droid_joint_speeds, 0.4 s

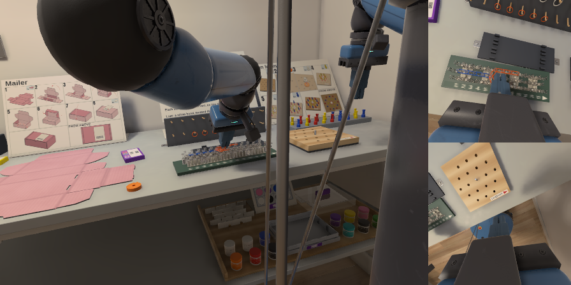R joints -5 -2 119 -1 -109 5, 434 -187 163, 14 0 -99, 0 -100 0, 2. L joints -24 -22 110 -29 -60 50, 409 174 65, 60 20 -78, 31 -95 0, 1. Torso joints 755. Base. Camera -223 172 250, 96 4 -28, 2 -100 -8

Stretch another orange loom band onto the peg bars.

[0.00, 0.00, 0.00, 0.00, 0.00, 0.00, 0.94, -0.04, 0.05, -0.05, 0.01, -0.04, 0.03, 0.94, 0.000, 0.000, 0.000, 0.000]
